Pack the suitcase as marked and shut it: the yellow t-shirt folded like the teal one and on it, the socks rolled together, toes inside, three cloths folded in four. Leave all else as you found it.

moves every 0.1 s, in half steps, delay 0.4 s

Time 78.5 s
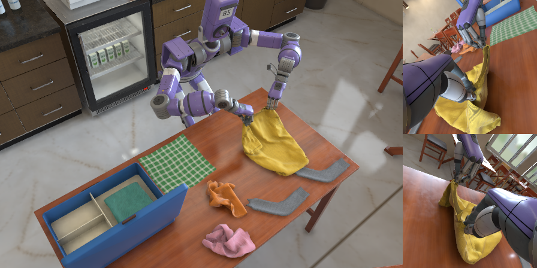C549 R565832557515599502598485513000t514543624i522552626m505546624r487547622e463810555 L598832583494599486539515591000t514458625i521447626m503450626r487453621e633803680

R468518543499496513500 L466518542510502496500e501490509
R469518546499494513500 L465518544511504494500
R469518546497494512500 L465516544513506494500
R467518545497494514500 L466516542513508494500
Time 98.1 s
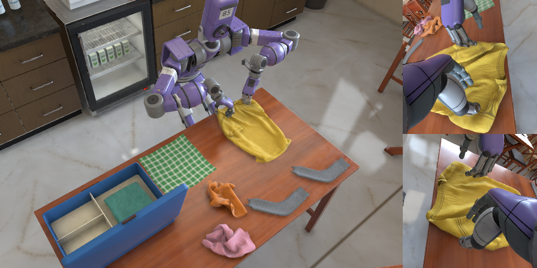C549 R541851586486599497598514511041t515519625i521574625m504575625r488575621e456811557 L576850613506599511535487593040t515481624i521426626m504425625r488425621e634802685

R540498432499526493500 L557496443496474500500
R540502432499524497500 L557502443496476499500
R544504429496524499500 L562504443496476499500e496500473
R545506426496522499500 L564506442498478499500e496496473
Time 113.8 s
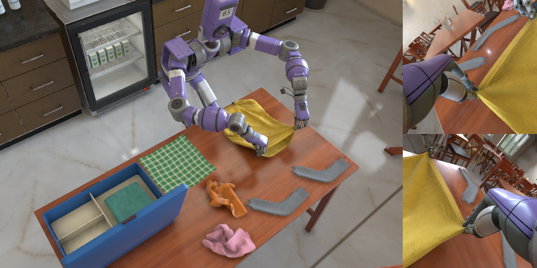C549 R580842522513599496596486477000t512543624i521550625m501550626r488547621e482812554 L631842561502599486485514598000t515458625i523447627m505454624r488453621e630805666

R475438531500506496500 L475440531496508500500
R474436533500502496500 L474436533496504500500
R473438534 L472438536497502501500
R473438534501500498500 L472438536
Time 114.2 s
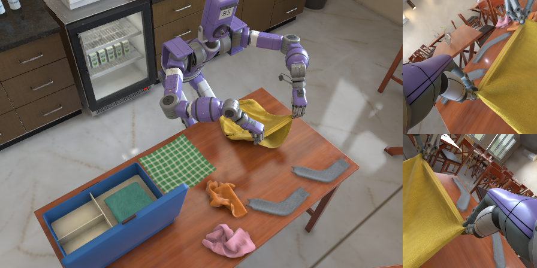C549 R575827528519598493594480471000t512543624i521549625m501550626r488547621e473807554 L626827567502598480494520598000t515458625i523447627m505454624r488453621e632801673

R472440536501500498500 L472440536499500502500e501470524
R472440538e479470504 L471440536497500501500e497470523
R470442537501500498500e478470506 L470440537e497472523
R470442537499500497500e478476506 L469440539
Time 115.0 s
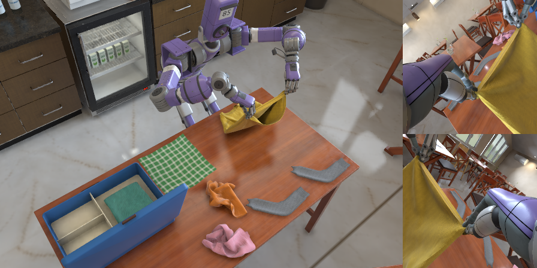C549 R562800544523597492592475470000t512543624i521549625m501550626r488547621e463796555 L613800583501597476496524597000t515458625i523447627m505454624r488453621e633789684

R466446540 L466446540
R468446543 L468448541500502500500
R468446543500498504500 L468446541504502500500
R468446543501496507500 L466446542506502500500
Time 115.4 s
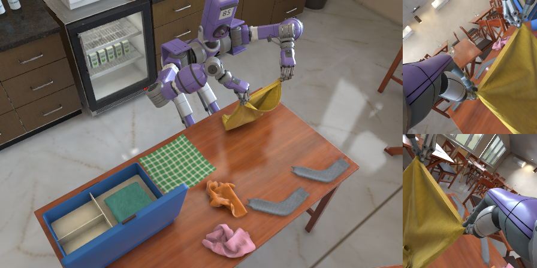C549 R556789552524597492592474470000t512543624i521549625m501550626r488547621e461792556 L607789591502597475496525597000t515458625i523447627m505454624r488453621e632785687

R468448543503498508500 L464448541508502501500
R467450545503498508500e504460510 L465450544509504499500e490474483
R467452545503498508500e504458512 L465450544509504499500e491480475
R464450546503498508500 L465450544508502501500e486472475
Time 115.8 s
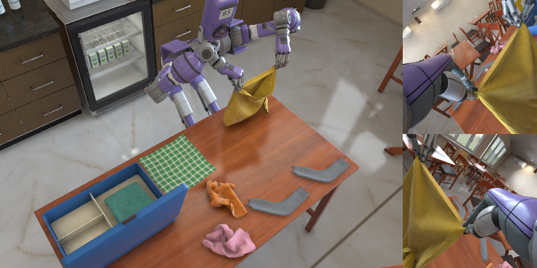C549 R548776562522597492593477471000t512543624i521549625m501550626r488547621e460784558 L599776601501597476497524597000t515458625i523447627m505454624r488453621e630778689

R464450546503496508500 L462450545508502501500
R466452547501496507500 L464452546509502499500
R465454549501498507500 L462454547509502499500
R466456547503498508500 L464456546508502501500
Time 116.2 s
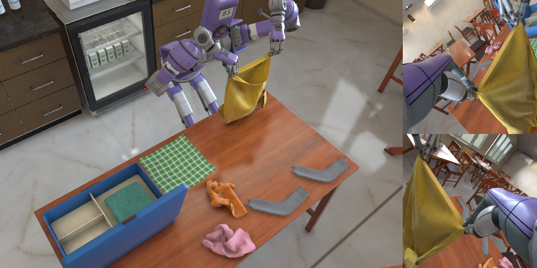C549 R541767571517598494594482472000t512543624i521549625m501550626r488547621e461778560 L592766610501598482499518598000t515458625i523447627m505454624r488453621e628774686

R472464538501498507500 L470464537506502500500
R481476527500500504500 L479476526504502500500
R490488513501500503500 L490488513
hold
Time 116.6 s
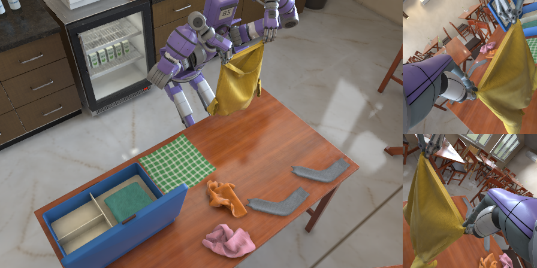C549 R532755583511599497596488474000t512544624i521549625m501550626r488547621e463767564 L583755622500599489500511599000t515458625i523447627m505454624r488453621e623764684

R500500500 L501500498502500501500
hold
hold
hold
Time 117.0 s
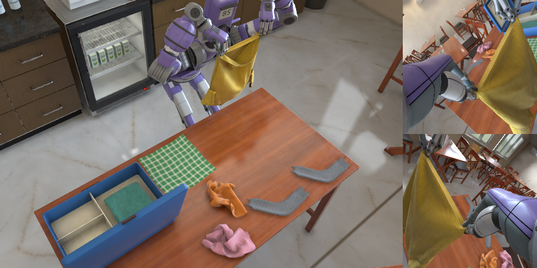C549 R529752587509600497596491474000t512544624i521549625m501550626r488547621e464764566 L580751626500600490501510600000t515458625i523447627m505454624r488453621e621761683

hold
hold
hold
hold
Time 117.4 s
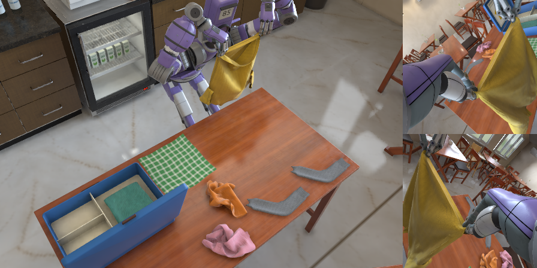C549 R529752587509600497596491474000t512544624i521549625m501550626r488547621e464764566 L580751625500600491501509600000t515458625i523447627m505454624r488453621e621761683

hold
hold
hold
hold
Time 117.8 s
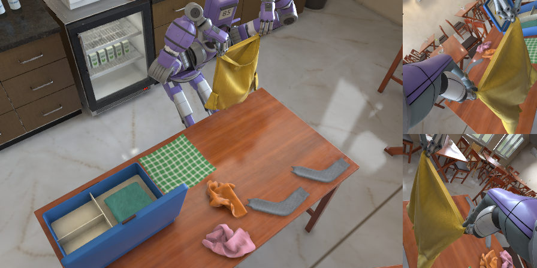C549 R529752587509600497596491474000t512544624i521549625m501550626r488547621e464764566 L580751625500600491501509600000t515458625i523447627m505454624r488453621e621761683

hold
hold
hold
hold
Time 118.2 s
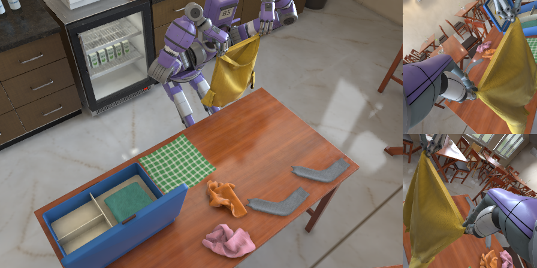C549 R529752587509600497596491474000t512544624i521549625m501550626r488547621e464764566 L580751625500600491501509600000t515458625i523447627m505454624r488453621e621761683

hold
hold
hold
hold
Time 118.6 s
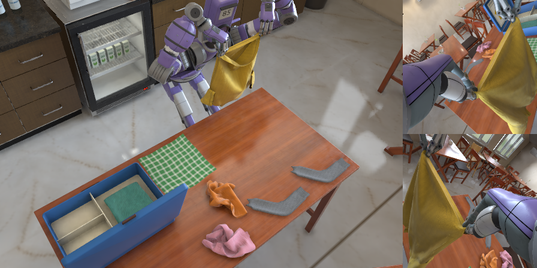C549 R529752587509600497596491474000t512544624i521549625m501550626r488547621e464764566 L580751625500600491501509600000t515458625i523447627m505454624r488453621e621761683

hold
hold
hold
hold
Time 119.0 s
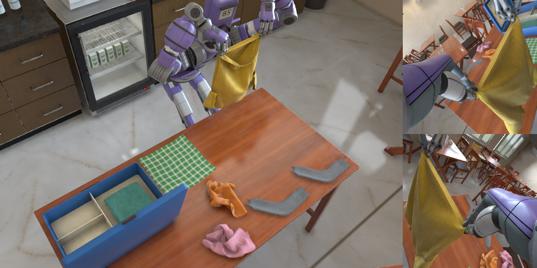C549 R529752587509600497596491474000t512544624i521549625m501550626r488547621e464764566 L580751625500600491501509600000t515458625i523447627m505454624r488453621e621761683

hold
hold
hold
hold
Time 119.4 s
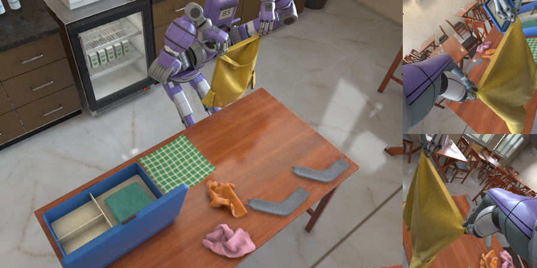C549 R529752587509600497596491474000t512544624i521549625m501550626r488547621e464764566 L580751625500600491501509600000t515458625i523447627m505454624r488453621e621761683

hold
hold
hold
hold
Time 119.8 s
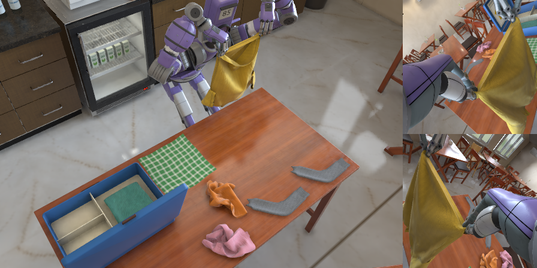C549 R529752587509600497596491474000t512544624i521549625m501550626r488547621e464764566 L580751625500600491501509600000t515458625i523447627m505454624r488453621e621761683

hold
hold
hold
hold
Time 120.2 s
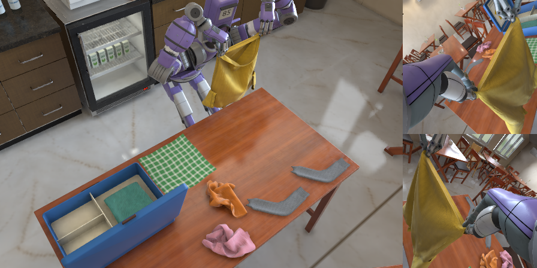C549 R529752587509600497596491474000t512544624i521549625m501550626r488547621e464764566 L580751625500600491501509600000t515458625i523447627m505454624r488453621e621761683

hold
hold
hold
R485500516501494503500 L484500517500506500500
R471502536500486504500 L469500535503514499500
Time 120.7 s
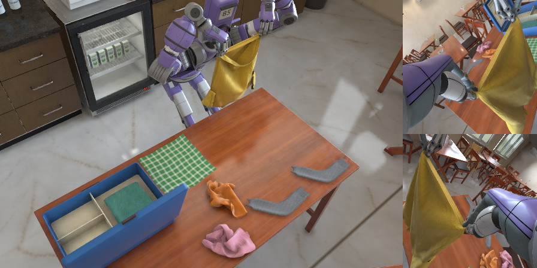C549 R529752587509600497596491474000t512544624i521549625m501550626r488547621e464764566 L580751625500600491501509600000t515458625i523447627m505454624r488453621e621761683

R458502550500482504500e482496508 L458502550507520499500
R454504555501478507500e482496508 L452506556507522499500e497492514
R458506550501476509500 L456508549507524499500
R466510540501476509500 L467508539509524499500
R479514526501480507500 L479512524508520501500
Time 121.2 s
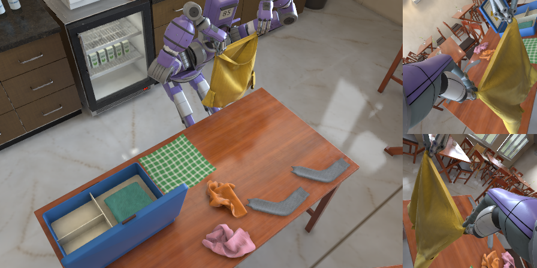C549 R526752590507600498598492479000t512544624i521549625m501550626r488547621e463764566 L577752629500600492506508599000t515458625i523447627m505454624r488453621e621761684

R488518513502484505500t507531484 L488518513504516500500
R495532507501490503500 L495534507
R499548504 L497548503502502501500
R499560502 L499560502
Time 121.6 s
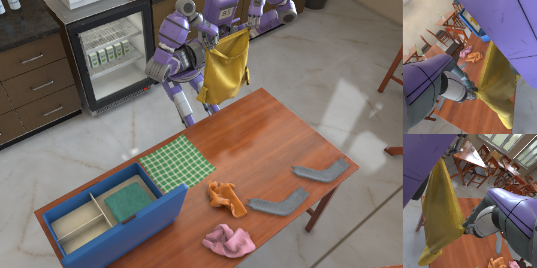C549 R516754602502600499600498498000t512544624i521549625m501550626r488547621e461764567 L567753640500600498525502597000t515457625i523447627m505454624r488453621e621760685

R498562499 L500562500
R501560498 L500560500
R503554497501502498500e467534497 L503552497497500501500e514532523
R510544487501502496500 L512544487497498503500e513530522
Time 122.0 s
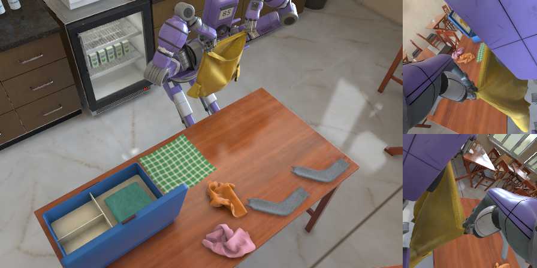C549 R515761603500600499600500504000t512544624i521549625m501551626r488547621e458768565 L566760642501600499530500595000t515457625i523447627m505454624r488453621e623764686

R517536474500502496500 L519538475497496503500
R529534460500502496500 L530534463496496500500
R535532451500504494500 L538532453496498500500
R540530445500504494500 L541532446495498502500
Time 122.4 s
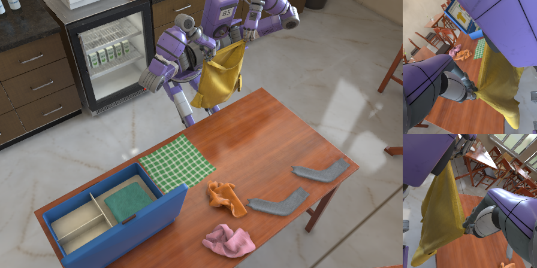C549 R515774603501600499600499503000t512544624i521549625m501551626r488547621e452776563 L566773642500600499530501595000t515457625i523447627m505454624r488453621e627771690

R543530442500504496500 L545530443493496501500
R543532442500504496500 L544532444493496501500
R540534445499504493500 L541534446496496500500
R535536450498504495500 L537534452496494500500e504524500
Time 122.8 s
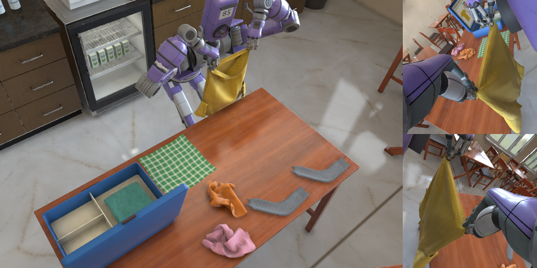C549 R522782594505600500600495501000t512544624i521549625m501551626r488547621e449785562 L573782632499600495528505596000t515457625i523447627m505454624r488453621e631781691

R534538453500506496500e496518499 L536538454496492500500e503522503
R534538458500508496500 L534540458496492500500e505524504
R532540457499510497500 L532540457496492500500
R531542454499510497500 L533542455496492499500
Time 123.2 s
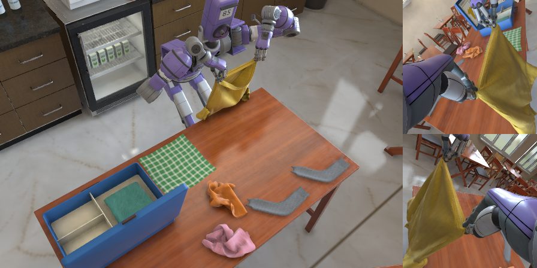C549 R531789581509600499600491498000t512544624i521549625m501550626r488547621e450792560 L582789620498600492525509596000t515457625i523447627m505454624r488453621e633788690

R534542453500508496500 L535542456496490499500
R534544453498508495500 L535544456497490501500
R533546455497510497500 L535544456497492501500
R532544457499510497500 L532544457496492500500
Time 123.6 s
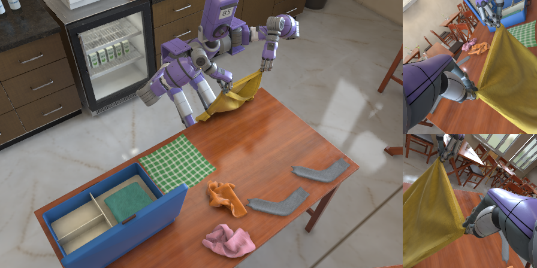C549 R539798572511599499599489492000t512544624i521549625m501550626r488547621e450795560 L590798610498599489519511598000t515457625i523447627m505454624r488453621e633793690

R533546455500510496500 L533546455496490500500
R532544457500508496500 L532544457496490500500
R531542456499508497500 L532542457496492500500e500518489
R532542459499508497500e513516494 L532544459496492499500e500516489
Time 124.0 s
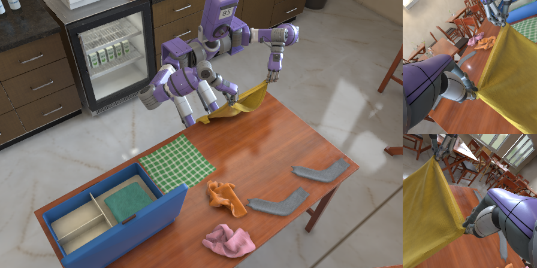C549 R546807563513599497598487486000t512544624i521549625m501550626r488547621e451799559 L597806602498599487513513598000t515457625i523447627m505454624r488453621e634798689

R532544459500510496500 L532542459496492499500e499518487
R530540458497510497500 L531540461497492501500
R530542458499508497500 L532542459497492501500
R531542461499508497500 L529544460498492499500
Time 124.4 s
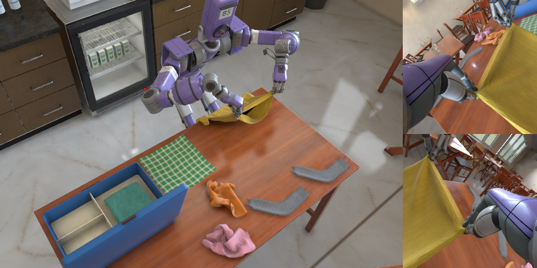C549 R554818552515599497597485479000t512544624i521549625m501550626r488547621e455805557 L605818591499599484506516599000t515457625i523447627m505454624r488453621e634804685

R529542460498508499500 L529544460500492500500
R528542462500508500500 L528542462500492500500
R528542462500508500500 L529542464498492499500
R528542462498508499500 L528540462498492499500
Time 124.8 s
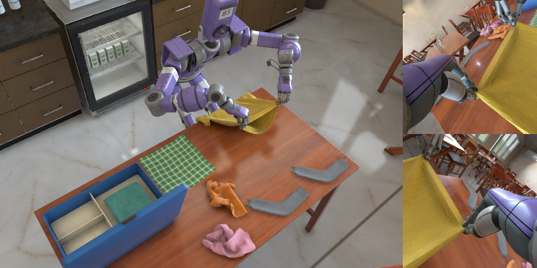C549 R561827543517598495595482473000t512544624i521549625m501550626r488547621e460808556 L612827582500598482500518598000t515457625i523447627m505454624r488453621e633808681

R528542464498508499500 L528542462501492498500
R528540464500508500500 L528540464501492498500
R528540464500508500500 L528540464498492499500e493510475
R528538464500506500500 L528536464498494499500
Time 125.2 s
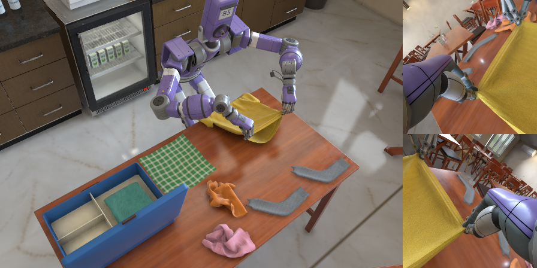C549 R566835535517598494593483468000t512544624i521549625m501550626r488547621e464812555 L617835574501598482495518598000t515457625i523447627m505454624r488453621e633811677

R528534464498506499500 L528534464498494499500
R527532466498508499500 L525534465500492500500
R525532465500508500500e530504499 L526530467500492500500
R525528465500508500500 L527528466500492500500
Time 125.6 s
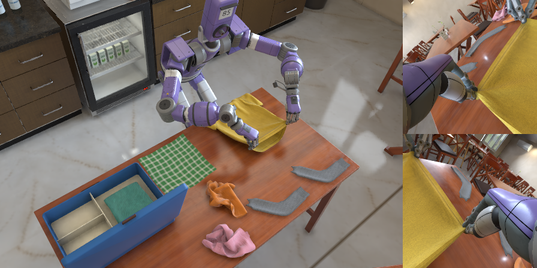C549 R574845526516598493591483463000t512544624i521549625m501550626r488547621e473816555 L624845565502598483488518598000t515457625i523447627m505454624r488453621e630815669

R526524467499508502500 L525526465502492501500
R526524467499508502500 L524526467503492499500
R525524465501508503500 L526524467503492499500
R525522465502508501500 L526522467502492501500
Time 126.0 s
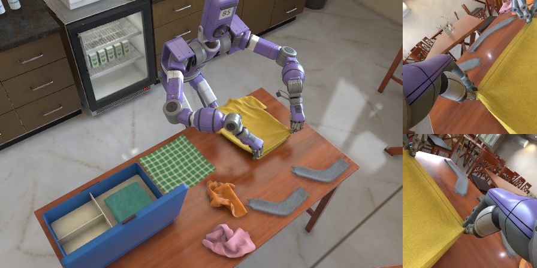C549 R579852519516599493589483459000t512544624i521549625m501550626r488547621e479818555 L630851558503598483484517597000t515457625i523447627m505454624r488453621e628817664

R525518469500506500500 L524520469500494500500
R521516476499506502500 L519516473501494498500
R514510482 L514510482
R506504490 L506504491500498500500
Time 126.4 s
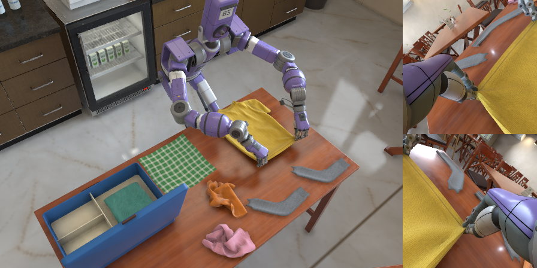C549 R584858512513599493587485453000t512544624i521549625m501550626r488547621e488819555 L635857551503599485478515596000t515457625i523447627m505454624r488453621e624819656

R501500496500502500500
L500500500
hold
hold
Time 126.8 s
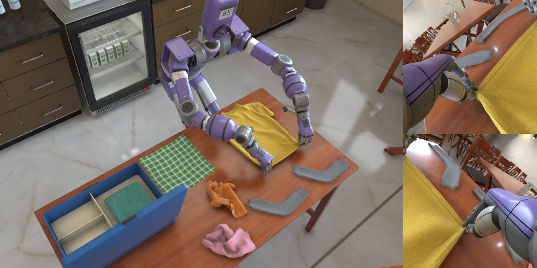C549 R589861506512599493585486450000t512544624i521549625m501550626r488547621e497819557 L640861545504599486474514596000t515457625i523447627m505454624r488453621e620819648

hold
R500506500 L501504498
R501510498 L501510496
R501512498 L501512496
R503510499 L501510498
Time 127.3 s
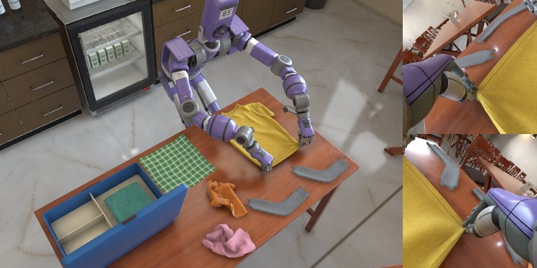C549 R589861506512599493585486449000t512544624i521549625m501550626r488547621e497819557 L640861545504599486474514595000t515457625i523447627m505454624r488453621e620819648

L500506500
R501502498
hold
hold
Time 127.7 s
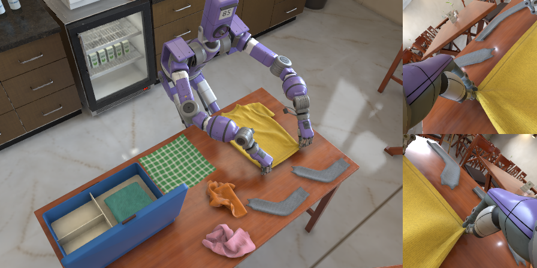C549 R589863506512599493585486449000t512544624i521549625m501550626r488547621e498820557 L640863544503599486474514595000t515457625i523447627m505454624r488453621e619820648

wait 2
Rt506527487i498484493m503492496r500502501 Lt504470485i496518492m500504497r499497501
Rt504507496i500502500m502503499r498513502 Lt502491495i498502498m499493500r500492501
Rt503483501i500520502m501518501r499522501 Lt500515499i497487499m500478502r498474503
Rt503476501i500524500m501522499r499523500 Lt500525501i496480500m499475502r499475500
Rt504473500i499524498m502520499r501515499 Lt501528501i497480499r500482499
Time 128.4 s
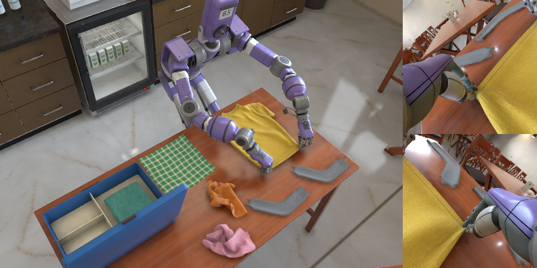C549 R589864505512599493585486449000t512544624i521549625m501550626r488547621e498820557 L640864544504599486474514595000t515457625i523447627m505454624r488453621e619820648

Rt501485500i500513498m501510499r501509499 Lt500517500i498486499m499489500r501493498
Rt500495500i500504500 Lt500506499i499495499m499496499r501497499
hold
Rt499502500i500499500 Lt500499500i500501500
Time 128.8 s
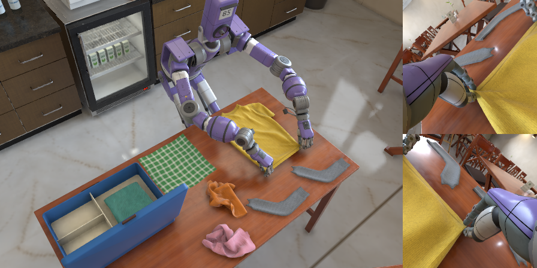C549 R589864505512599493585486449025t515528625i521567626m503568626r486569622e498820557 L640864544504599486474514595024t515471625i522433626m505432626r486430623e619820648

hold
hold
L500498500
R500498500
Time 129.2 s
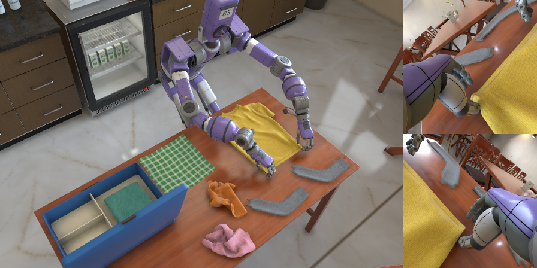C549 R589864505512599493585486449040t515519624i521574625m504575625r487575621e498820557 L640864544504599486474514595041t515481624i521425625m504425625r487425621e619820648

R500496500 L500496500
R500494500 L500494500
R498492499 L502492501
R498490499 L502490501
R498486499 L502486501
R496480499 L503482503
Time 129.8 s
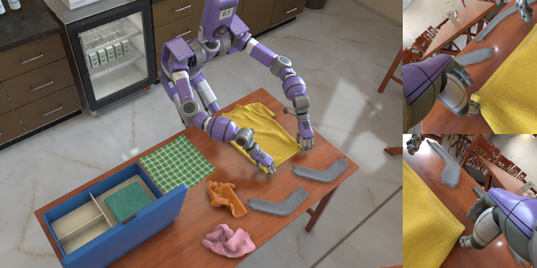C549 R589863505512599493585486449040t515519624i521574625m504575625r487575621e498820557 L640863544504599486474514595041t515481624i521425625m504425625r487425621e619820648

R492474499501500503500 L503474508502500501500e507482503
R487464501 L504464512504500500500e510472506
R484454502501500503500 L504454517504500500500
R483452500 L504454517504500501500
